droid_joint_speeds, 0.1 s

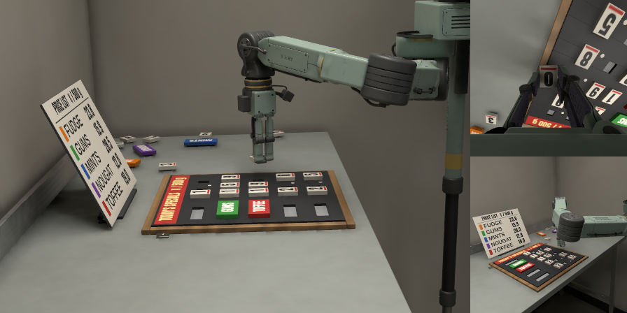R joints -69 96 78 122 78 97 108, 624 51 67, 0 0 -100, -31 95 0, 31. Torso joints 619. Base. Camera 742 1830 485, -3 -97 -23, -100 4 -4

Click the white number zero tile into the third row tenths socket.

[-0.20, -0.12, 0.06, -0.22, 0.16, 0.12, 1.43, 0.81, 0.001, 0.000, 0.000, 0.00]
